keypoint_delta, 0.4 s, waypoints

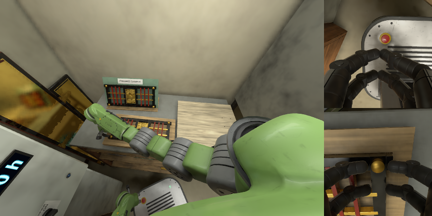R -339 692 333, 0 100 0, -99 0 12, 24, tips 19 -20 130, 18 20 131, -18 18 130, -18 -18 130. L -192 1005 -19, 0 100 0, 92 0 38, 0, tips 18 9 146, 18 -4 146, -18 -6 146, -18 7 146. Base. Head -22 50. Camera 1497, 0 77 64, 100 0 0

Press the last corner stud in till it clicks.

R500490500495500500504500499t500500500i500499500m500502500r500499500 Lt500497499i500504498m500504499r500497498 B500500500
